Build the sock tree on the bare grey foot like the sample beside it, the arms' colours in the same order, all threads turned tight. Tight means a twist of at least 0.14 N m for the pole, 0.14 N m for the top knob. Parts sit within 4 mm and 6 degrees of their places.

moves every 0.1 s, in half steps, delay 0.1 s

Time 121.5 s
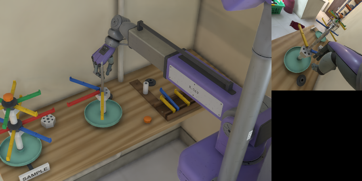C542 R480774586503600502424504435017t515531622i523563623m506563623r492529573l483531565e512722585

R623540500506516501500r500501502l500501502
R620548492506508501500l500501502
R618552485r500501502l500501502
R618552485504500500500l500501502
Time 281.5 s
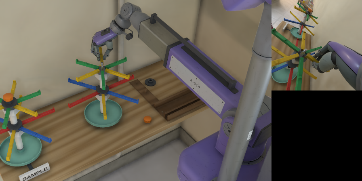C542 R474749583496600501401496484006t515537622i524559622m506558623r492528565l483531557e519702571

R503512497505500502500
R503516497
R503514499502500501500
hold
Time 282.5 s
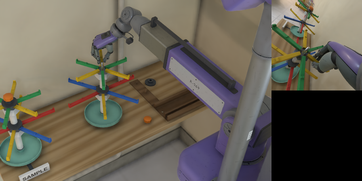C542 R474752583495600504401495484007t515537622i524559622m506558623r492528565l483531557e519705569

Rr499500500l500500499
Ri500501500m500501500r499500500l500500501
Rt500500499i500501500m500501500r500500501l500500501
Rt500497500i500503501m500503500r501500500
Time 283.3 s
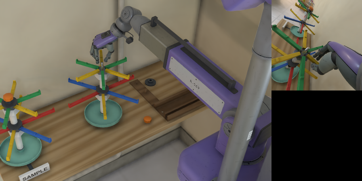C542 R474751583495600504401496484022t515529622i524567623m507566623r492528568l482531559e519704569

R560482542t500498500i500502500r500501503l500501505
R584508562498504499500i500500499r500501503l500501504
R591536571499504497500r500501503l500501502
R586556572r500501503l500501502
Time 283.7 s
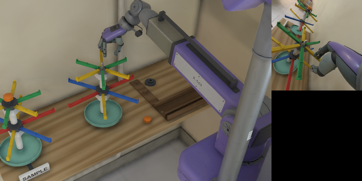C542 R486748591495600503401495485030t515525622i524570624m507570623r492530574l482531566e529702576

R581568569499502497500l500501502
R577574567r499501502l500500503
R574578564502502496500l500500503
R573580563502502496500l500500502
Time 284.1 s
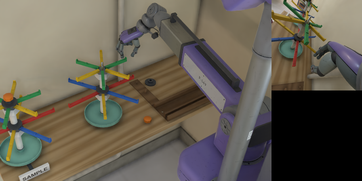C542 R503762606496600502401496487030t515525622i524570623m507570623r492531577l482532569e542713589

R572584561499502497500
R569588557499502497500
R562594552499504497500
R558600548499504497500
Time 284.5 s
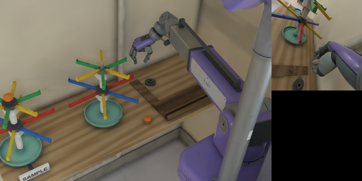C542 R518780619498600502401498488030t515525622i524570623m507570623r491531579l482532570e554728601

R552604541499506497500
R543600532499506497500
R530586522499504497500
R517564510
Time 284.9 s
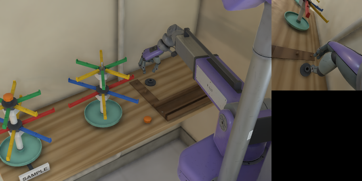C542 R528803628499600500400499492030t515525622i524570623m507570623r491531579l482532570e562747610

R507534503
hold
R501498498
hold
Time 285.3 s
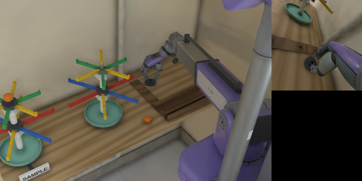C542 R530812630500600500400500493030t515525622i524570623m507570623r491531579l482532570e564755612

hold
hold
R501498498
R499498497
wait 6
R502506501
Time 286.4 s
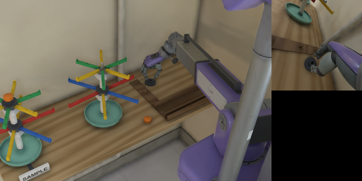C542 R530812629500600500400500493030t515525622i524570623m507570623r491531579l482532570e563755611

R504512502500502500500
R502518501
R500518500
R500514500
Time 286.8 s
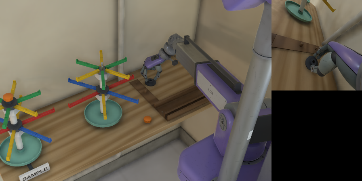C542 R530815630500600500400500493030t515525622i524570623m507570623r491531579l482532570e564757612

R502510501497500501500
hold
R501502498
hold
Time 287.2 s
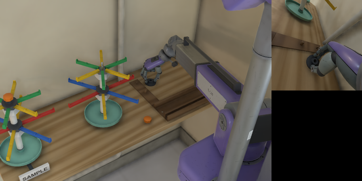C542 R530817630500600499400500493030t515525622i524570623m507570623r491531579l482532570e564760613

R501498498
hold
Rt501502500m500497499
Rt500505500i500496500m500494500
R501498498503500499500
Rt500505500m500495500
Rt500505500i500496500m500494500
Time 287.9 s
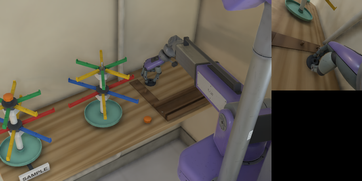C542 R530817630500600499400500493023t515528622i524567623m507565623r491531579l482532570e564760612

Rt501500500i500496500m500494500
Rt500499500i500496500m500499500
hold
Rt500509498i499499500m500496499r500500498l501500500
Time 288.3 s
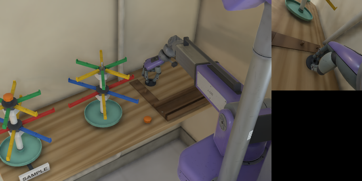C542 R530817630500600500400500493019t515528623i524563623m507562624r491531579l482532570e563759612

R501494498t501514496i499498499m499493497r501499496l501499497
R498468495i499497499l502499496
R492438488i499495499m499493497r500499496
R481410474r500499496l502500496
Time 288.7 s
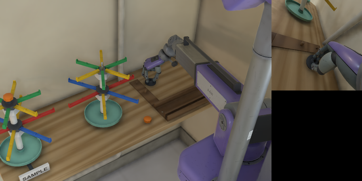C542 R530814629500600500400500493017t515531622i524564623m506561623r492530576l482531568e563757611

R471398461r500499496l501499496
R465390451i499494499m500492498r500499496l501499496
R465392451t501513496m500492497r500499496l501499496
R465390451t501514496i499493499m500491497r500499496l501500497
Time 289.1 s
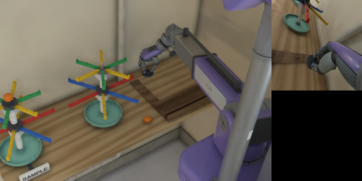C542 R525794622500600500400500494017t515531622i524564623m506561623r492529572l483530563e559740604

R466392454t501515495m500491496r500499496l501500497
R465394451r500499496
R463394451r500499496l500501498
R459396449r500500496
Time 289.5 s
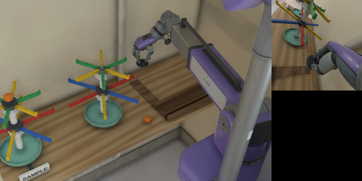C542 R517771612501600500400501494016t515530622i524563623m506560623r492528568l484530559e553720594

R458398446
R455402445
R450406440
R444414435
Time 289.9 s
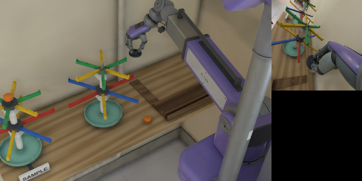C542 R508750601501600500400501494016t515530622i524563623m506560623r492528565l483531557e545702584

R435426429
R426450425
R418472419
R416494419t500513496i499495499m500493497r500501498
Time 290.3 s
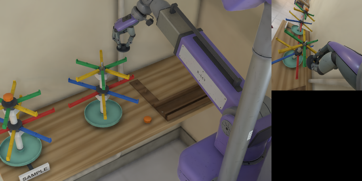C542 R494735587501600500400501494016t515530622i524563623m506560623r492528565l483531557e534690571

R422508425t500514496m500492497
R441522445t500513496m500493497
R463528466t501515495m499492497r499500498
R486520483t501516495i499494499
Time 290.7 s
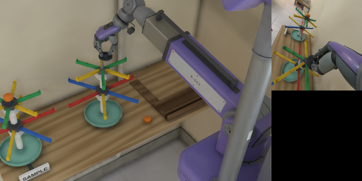C542 R478736572501600500400501493017t514530622i524563623m507561624r492529565l483531557e521691558

R498506495
hold
Rt501511497i500496499m500493497
hold
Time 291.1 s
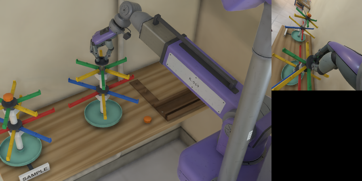C542 R475739569500600500400500493016t514531622i524563623m506561624r492529565l483531557e519693557

hold
hold
R504498502
hold
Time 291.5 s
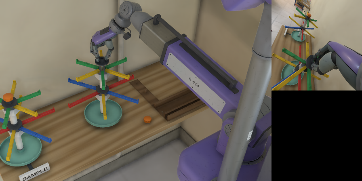C542 R475739569500600500400500493016t514530622i524563623m506561624r492529565l483531557e519693557

hold
R503498499
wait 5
R503500499499500502500
R502504501
R502510501
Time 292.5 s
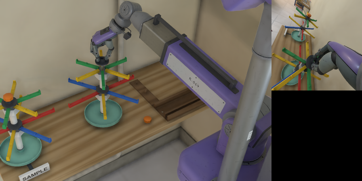C542 R475739570500600500400500493016t514530622i524563623m506561624r492529565l483531557e520694557

R502514501
R503526499
R503534499
R503528499
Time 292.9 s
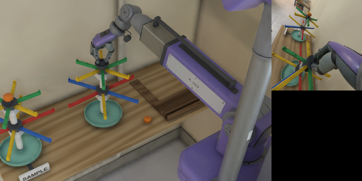C542 R475743570500600499400500494016t514530622i524563623m506561624r492529565l483531557e520697557

R503516499
R503506499
hold
hold
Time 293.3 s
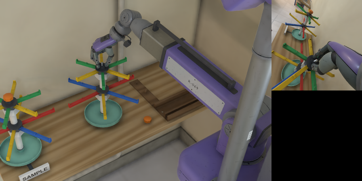C542 R475748570500600499400499493016t514530622i524563623m506561623r492529565l483531557e520701557

R502498501498500499500t501506499i499498500m500497499r500500499l500500501
Rt501500500i500501500m500499500r500500501l500500499
R502500501497500501500t500499500m500501500r500500499l501500500
Rr500500499l501500500
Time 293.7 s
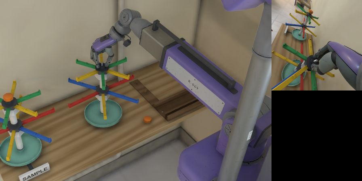C542 R475748570500600499400500493018t514529623i524563623m506561624r492528565l483531556e519701557

Rt500499500i500501500m500501500r500500499
R504494500i500502500m500502500
R513470501503498503500t500495500i500505500m500506500r500500501l500500501
R528446506507496510500t500493499i500508500m500511499r500501505l500500506
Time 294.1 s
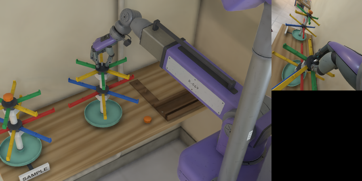C542 R476747570499600498400499493021t514528623i524565623m506563624r492528565l483531556e520701558

R567458512510488517500t500491499i500509500m500511499r500501506l500499507
R602494517510478522500t501495499l499501507
R612536515507466514500r499501503l500500504
R605564510504460502500i499501500r499501503l500501503
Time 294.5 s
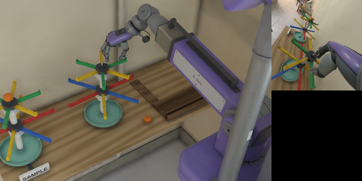C542 R490742573487599504403488481040t515520622i524574623m506575623r492529571l482531563e534698558

R595582508503456493500r500501503l500501502
R592588504503456488500r500501503l500501502
R590592501504456486500r500501503l500501502
R587596497506454487500r500501503l500501505
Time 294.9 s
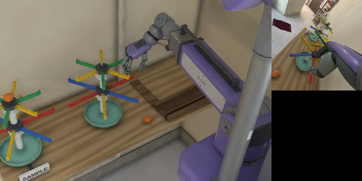C542 R510759574490599503413492452040t515520622i523575623m506575623r492531575l482532566e548710566

R579602494506454487500
R568606489503456488500
R549612478500460489500
R530616467500464491500l500500501
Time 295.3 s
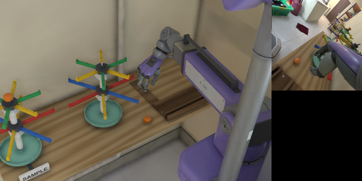C542 R526781572495600504432500427040t515519622i523575623m506575623r492532578l482532570e554725570

R505614460496472494500
R488608459494480495500
R485590469495486496500
R493568482497492497500
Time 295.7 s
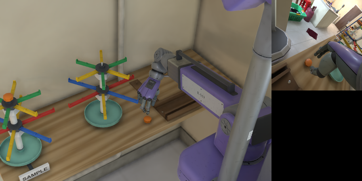C542 R526805564499600500447500415040t515519622i523575623m506575623r492532578l482532570e550745568

R500536491
hold
hold
hold
R500498500
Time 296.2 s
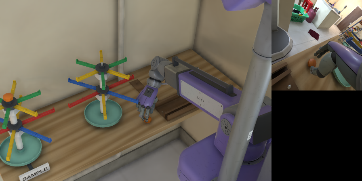C542 R526811562500600500449500414040t515519622i523575623m506575623r492532578l482532570e547753567

hold
R500498500
R498498499
hold
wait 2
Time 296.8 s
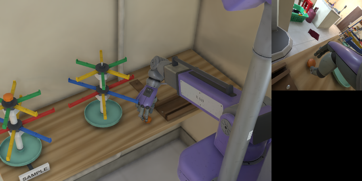C542 R525811562500600500449500414040t515519622i523575623m506575623r492532578l482532570e547753567

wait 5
R503500499
hold
hold
R502498501
hold
R502500501
R502506501
R502514501501500503500
R502520501
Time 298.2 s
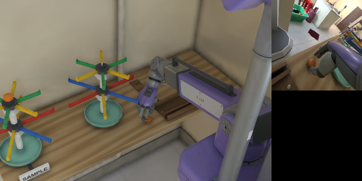C542 R525812562500600500449500414040t515519622i523575623m506575623r492532578l482532570e547754567

R502522501500500500500
R500520500
R500514500499500497500
R500506500
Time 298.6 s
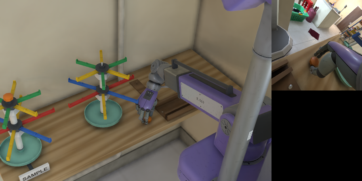C542 R525816563500600500449500414040t515519622i523575623m506575623r492532578l482532570e547758568

hold
hold
R503498499501500503500t500501500i500495499m500499500
Rt500504500i500492499m500495500
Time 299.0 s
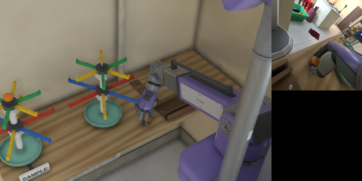C542 R525817563501600499449500414040t515520622i523575623m506575623r492532578l482532570e547759568

Ri500493500
Rt500504500i500497500m500495500
Rt500499500i500501500m500495500
Ri500502500m500495500
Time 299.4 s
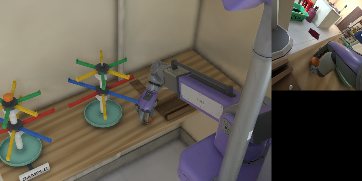C542 R525817563500600500449500414031t515522622i523568623m506570623r492532578l482532570e547758568

Rm500498500
Rt500507499i500497500l501500500
R502494501t500510498i500496499m500500499r500499496l501499497
R505468498501498503500t500509499m500499499l501499496
